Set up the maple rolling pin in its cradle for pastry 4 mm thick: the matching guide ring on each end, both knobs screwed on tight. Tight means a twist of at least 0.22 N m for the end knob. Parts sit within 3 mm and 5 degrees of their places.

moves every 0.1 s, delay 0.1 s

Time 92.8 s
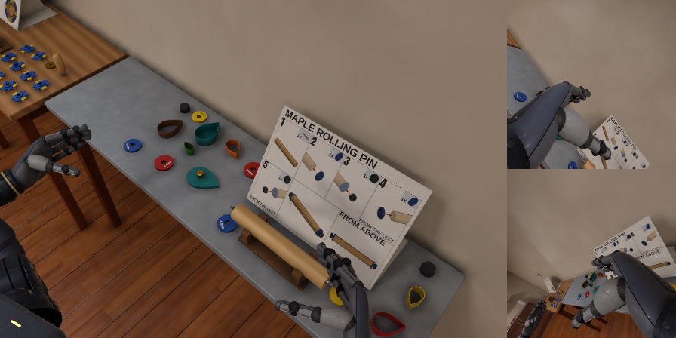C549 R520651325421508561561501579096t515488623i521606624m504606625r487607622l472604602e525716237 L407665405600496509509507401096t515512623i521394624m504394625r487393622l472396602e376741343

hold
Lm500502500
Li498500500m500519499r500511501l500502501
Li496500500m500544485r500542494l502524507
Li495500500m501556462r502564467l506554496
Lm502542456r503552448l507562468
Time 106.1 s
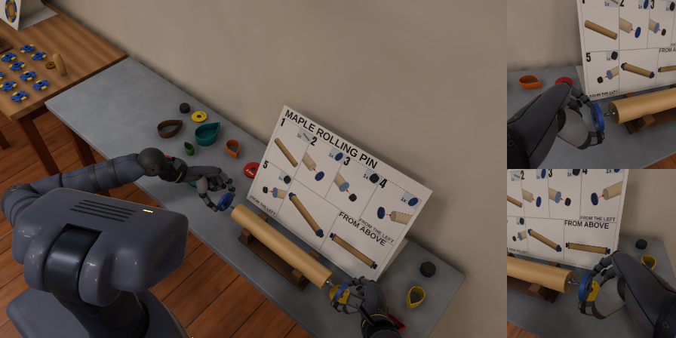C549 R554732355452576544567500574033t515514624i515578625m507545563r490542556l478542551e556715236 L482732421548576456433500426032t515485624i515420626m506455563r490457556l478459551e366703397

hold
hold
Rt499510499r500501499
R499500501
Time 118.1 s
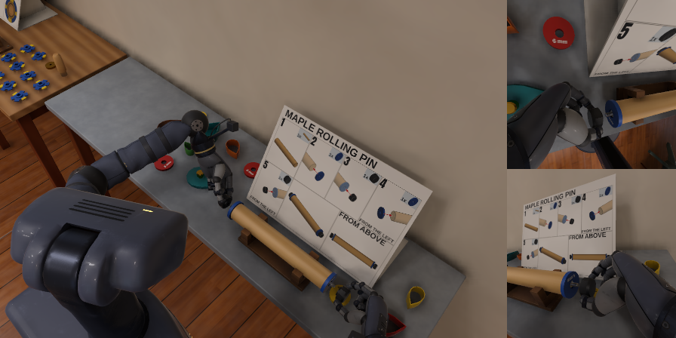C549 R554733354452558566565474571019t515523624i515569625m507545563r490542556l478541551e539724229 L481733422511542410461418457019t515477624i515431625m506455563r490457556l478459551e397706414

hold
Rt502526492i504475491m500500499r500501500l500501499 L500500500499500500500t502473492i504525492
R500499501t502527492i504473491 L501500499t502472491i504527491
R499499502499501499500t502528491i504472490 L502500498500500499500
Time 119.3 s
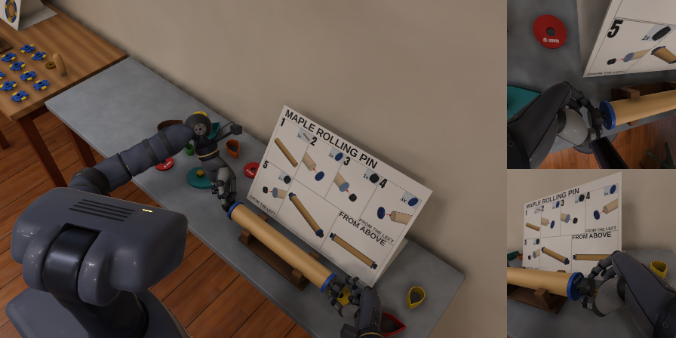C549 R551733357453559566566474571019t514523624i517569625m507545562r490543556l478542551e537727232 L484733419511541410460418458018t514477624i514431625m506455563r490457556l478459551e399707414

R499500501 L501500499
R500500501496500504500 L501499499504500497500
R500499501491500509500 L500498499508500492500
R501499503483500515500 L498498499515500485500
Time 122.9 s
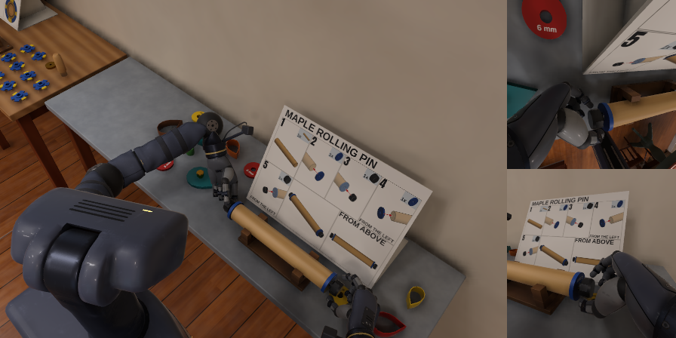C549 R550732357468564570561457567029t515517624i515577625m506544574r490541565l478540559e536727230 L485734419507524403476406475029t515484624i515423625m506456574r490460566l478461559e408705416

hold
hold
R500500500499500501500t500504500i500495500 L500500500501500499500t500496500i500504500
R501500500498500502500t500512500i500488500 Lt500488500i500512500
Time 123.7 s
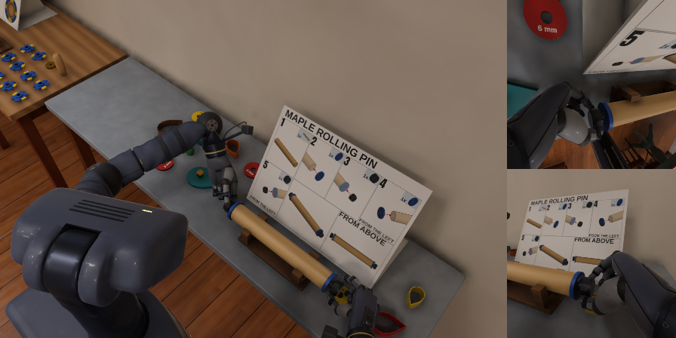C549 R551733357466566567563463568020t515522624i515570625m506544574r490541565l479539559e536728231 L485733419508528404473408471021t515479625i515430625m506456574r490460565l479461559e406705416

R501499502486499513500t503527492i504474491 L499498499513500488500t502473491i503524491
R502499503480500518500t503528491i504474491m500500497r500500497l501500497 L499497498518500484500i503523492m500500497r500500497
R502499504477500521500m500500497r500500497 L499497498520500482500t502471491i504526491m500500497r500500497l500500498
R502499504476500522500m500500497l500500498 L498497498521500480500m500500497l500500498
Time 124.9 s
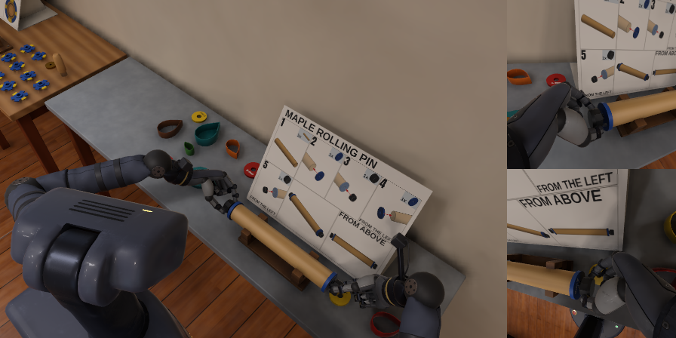C549 R551733358408540505538583541018t515524624i517570625m506544564r490541557l479541552e562718272 L484732418554571455432505427018t516477624i517431625m507456564r490459557l478459552e364700398

R500502502484500515500e512483518 L498501497514500486500
R500501501490500510500e509486509 L499501498509500491500r500498499
R500501501495500505500 L500501499504500495500
Rt505526492r500501499
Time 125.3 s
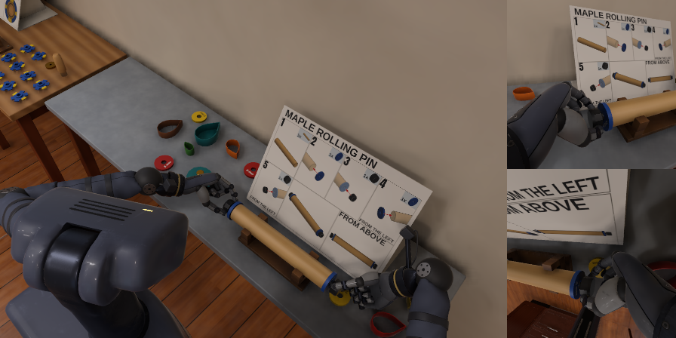C549 R551733358403525499524594525019t515524624i517570625m506545562r490542556l478542551e566712277 L484732418565568466435526429019t516477624i517431625m507455563r490457555l478458550e361701393

hold
hold
hold
Rt502514497i500486497 Lt501485497i501514497
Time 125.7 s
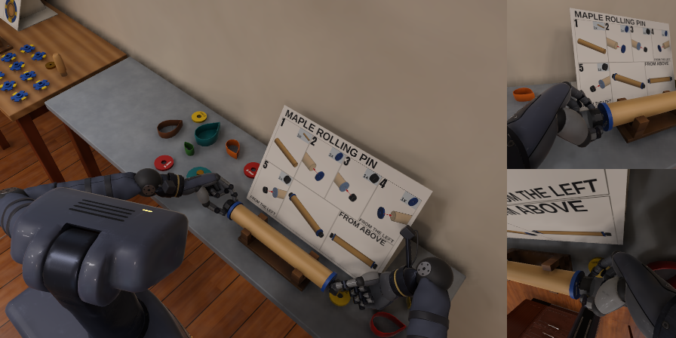C549 R551733358403525499524594525019t516524624i517570625m506545562r490543556l478542551e566712277 L484732418565568466435527429019t516477624i517431625m507455563r490457555l478458550e361701393

Rt499500500i500499500 Lt499500500i500501500
Rt500499500i500501500 Lt500502500i500499500
Rt500497500i501502500 Lt500502500i500498500
Rt501497500i501503500 Lt501503500i501497500
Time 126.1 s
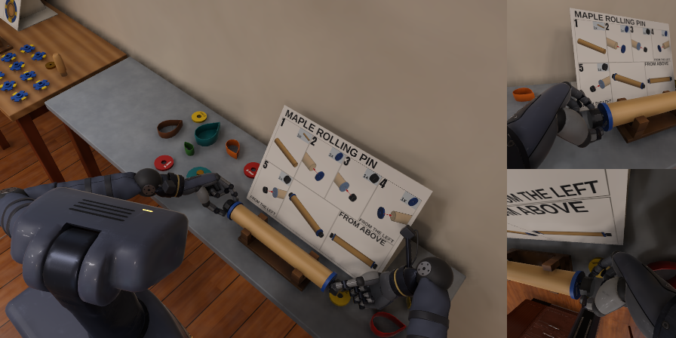C549 R551733359403525499524594525022t515522624i517572625m506545562r490543556l478542551e566712277 L484732418565568466435526429023t515479624i516428625m507455563r490457555l478458550e361701393

Rt501494500i500505500m500499503r500499502l500499501 Lt500505500i500495500m500501503r500501502l500501501
Rt500495500i499505500m500499507r500498506l501497503 L500500500i499494500m500501507r500502506l501502505
Rt499497500i498502500m500498507r500499504l501498505 Li499497500m500502507r500501504l500502504
Rm500499507r500497504 Lt500501500i499499500m500501507r500503504l501502506
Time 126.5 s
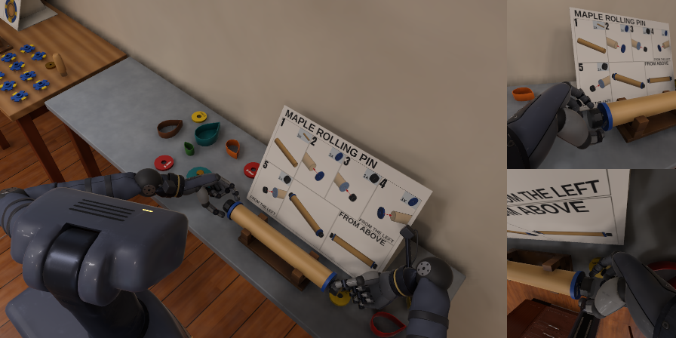C549 R551733359403525499524594525029t516516624i516577625m506543568r490541560l479539554e565712277 L484732418565568466435526429029t515484624i516423625m507457569r490459560l478460554e361701393

Rm500500505r500499505 Lm500500505r500501505
Rm500501504l500501503 Lt500499500l501501504
Lm500499502
Rr500500502l500500502 Lr500500502
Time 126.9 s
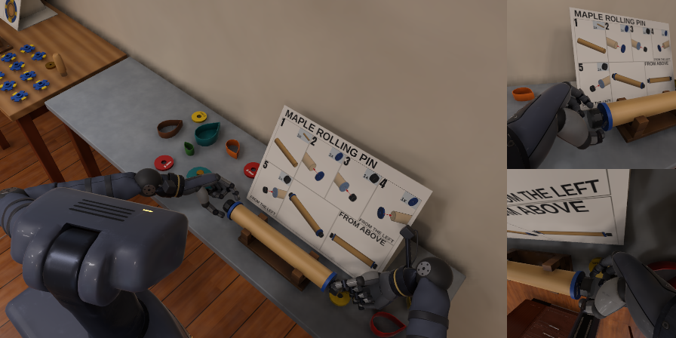C549 R551733359403525499524594525029t515516624i515576625m506543574r490540565l478540557e565712277 L484732418565568466435526429029t515483624i515423625m507457573r490460565l479461559e361701393

Rr500500501l500500502 Ll500500501
hold
R500499500502500498500l501500501 L500500500499500502500
R500499500506500495500l501499501 L501500501495500505500
R499498499513500489500 L502499502489500511500
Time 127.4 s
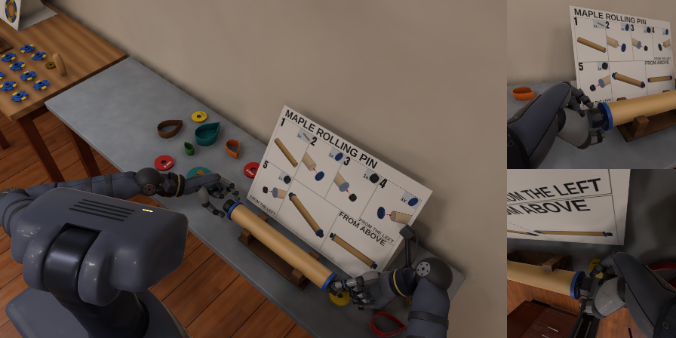C549 R551733359404528500527592529029t515516624i515576625m506544574r490540566l479540559e565712276 L484733418562569463434522428029t515483624i515423625m507456574r490460566l479461560e361701394

R499497498521500481500 L503499503482500517500
R499496497526500476500 L503500504477500521500
R498496497529500474500 L503501504474500524500
R497497497530500474500 L503501504474500525500
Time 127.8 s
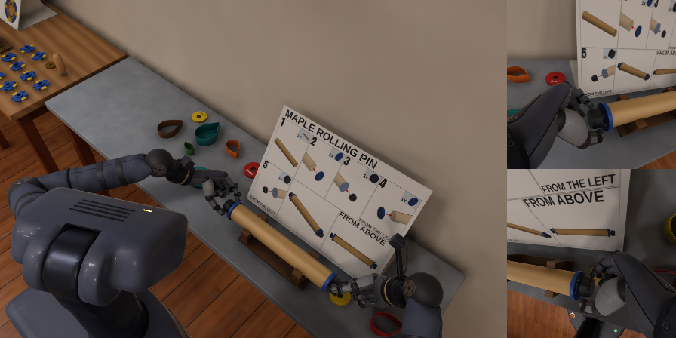C549 R551733358418555515553562558029t515516624i515576625m506544574r490540566l479539560e564715260 L484733418542569441434478428029t515483624i515423625m507456574r490460566l479461560e372701404

R497498497529501474500 L502501504474500525500
R497498496529501474500 L502502504474500525500
R497498496530500473500 L502503503474500524500
R497500497530500474500 L502503502474500524500
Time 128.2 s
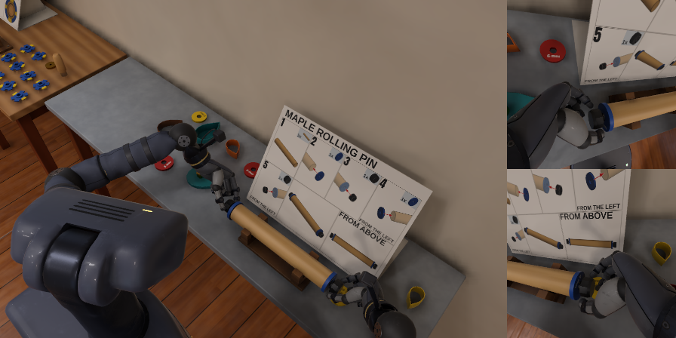C549 R551733358444571544567507574029t515516624i515576625m506544574r490540566l479539560e555717240 L485733419520551416451431447029t515483624i515423625m507456574r490460566l479461560e390704412

R496501497528500475500 L502504502475501523500
R497501497524501479500 L502503502480501519500
R498502498517501486500 L501503501486501514500
R499502499509500492500 L500502500492500508500
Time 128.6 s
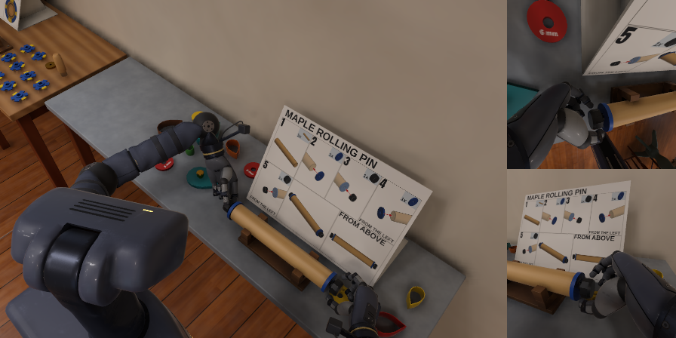C549 R550732358466565568562462568029t515516624i515576625m506544574r490540566l479539560e543721229 L485733419508527404474407472029t515483624i515423625m507456574r490460566l479461560e406705416

R500502500504500497500
hold
hold
hold
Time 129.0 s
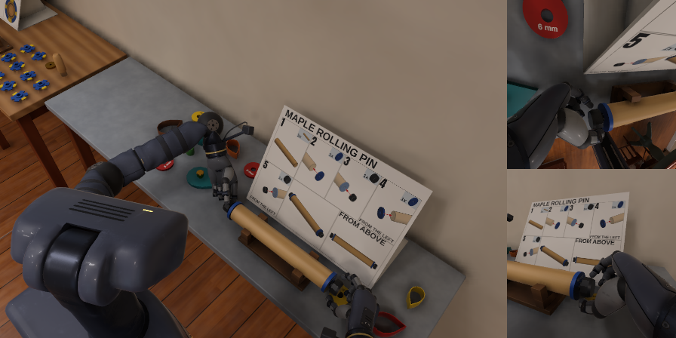C549 R550733358468564570561457567029t515516624i515576625m506544574r490540566l479539560e542722229 L485734419507524403477406474029t515483624i515423625m507456574r490460566l479461560e407705417

R501499500499500501500t500508500i500492500 Lt500492500i500508500
Rt500512500i500488500 L499499499501501499500t500488500i500512500
R500499500498500501500t500512500 L499499499502501499500i500511500
R500500500498501502500t500502499i500499499l500500499 L499500500502500499500t500496499i500503499l500500499
R501500501496501504500t501511497i502489496m500500498r500501498l500500498 L500500499504500497500t501486496i502513496m500500497r500500498l501499498
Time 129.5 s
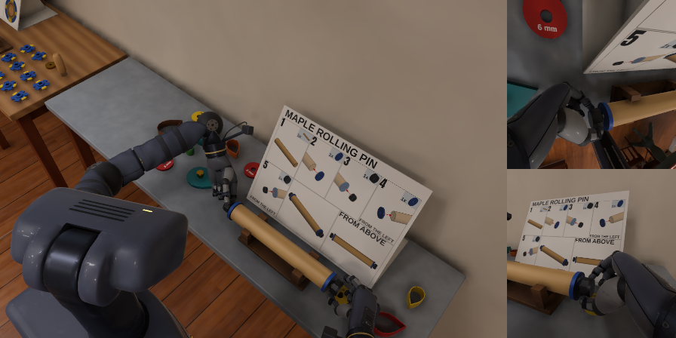C549 R551732358467565569562460568020t514522625i515570626m506544574r490540566l479539560e542722229 L485733419507526404476407473020t516478625i515429626m507456574r490460566l479461560e406704417

R501500501492500508500t503522493i504479492m500500497r500500497l500500497 L500499499507500494500t501475492i503523492r500500497l501500497
R502499502485499514500t503527492i503475492m500500497r500500497l501500497 L499498499512500488500t501474492i503524492m500500497l501499497
R503499503480500518500t503528492i503475492m500500497r500500497 L499497499517500484500t502471491i504527491m500500497r500500497
R503499503476500521500m500500497r500500497l501501497 L498497499520500482500m500500497r500500497l500500498
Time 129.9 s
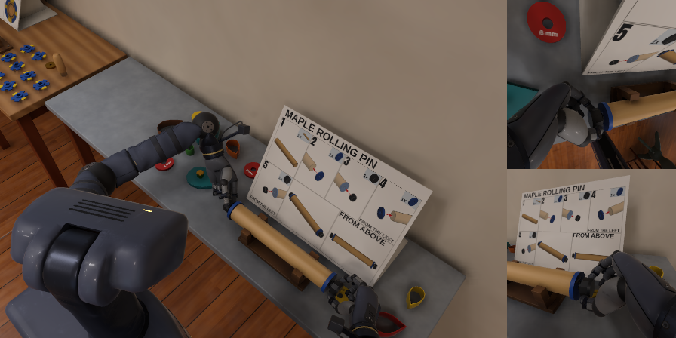C549 R551733358456569558566481572019t515522624i515568624m507544571r490540563l479539557e550719235 L485733419511538408464415461018t516477624i515431625m507456571r490460563l479461557e398704415

R504500503475500523500m500500497r500500497 L498497498520500481500m500500497l500500498
R504501503475500523500m500500497r500500497l500500498 L498497498521500480500t501472491m500500497r500500497l500500498
R504501503474500523500t504528491m500500497r500501497l500500498 L498497497521500480500
R503501503474499523500 L498497497521500480500m500500497r500499497l500499498
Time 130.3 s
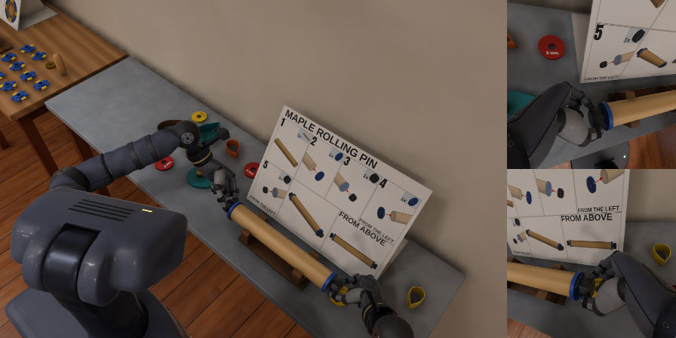C549 R551733358433567533565531570019t514523624i515568625m507544567r490540559l479540554e560716250 L484733419525560424444445438018t516476624i517431625m507456567r490460560l479460554e382703409

R503502503475499523500m500500497r500501498l500501498 L498498497520500480500
R503502503475500523500 L497498496520500480500m500500497l500499498
R503503503475500523500 L497499496521500480500m500499498r500499499
R502503502476500522500t504527492i504474491m500501498r500501499l500501499 L498499496520500480500
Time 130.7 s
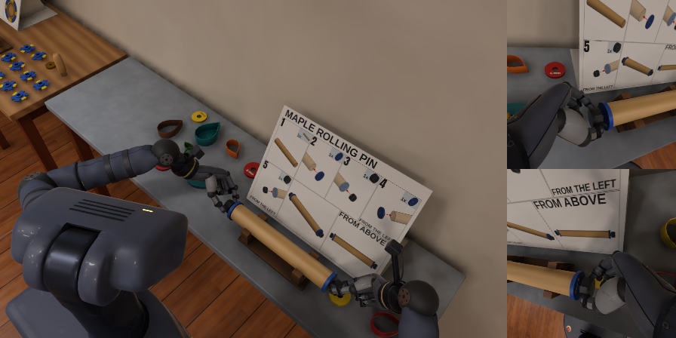C549 R551733358412547510546574550018t515523624i515569625m507544564r490541557l479540552e565713267 L484732418544571445433485427018t516476624i517430626m507456564r490459557l478459552e368699401

R502503502477500520500 L498499497519501482500
R501502502483499516500 L498500497514501487500i503528490r499499499l500499499
R501501501489500510500r499501499e503493516 L499500498509500491500
R501501501495500504500
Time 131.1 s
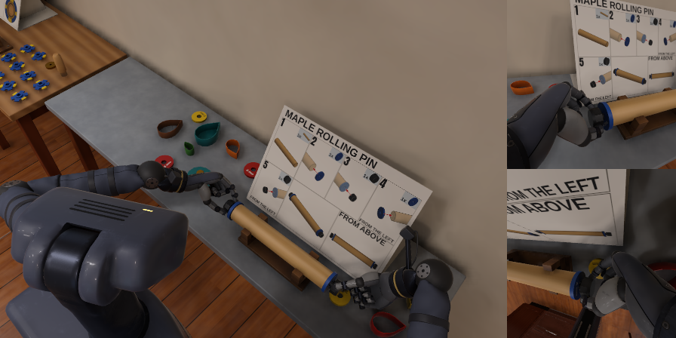C549 R551733359403523499522594525019t515524624i515569625m507545562r490542556l478541551e566711278 L484733418560570462433518428018t516476624i517430626m507455563r490458556l478458551e361699395

R501500501499500501500 L500499499
hold
hold
Rt502514497i502486497 Lt500486497i500515496
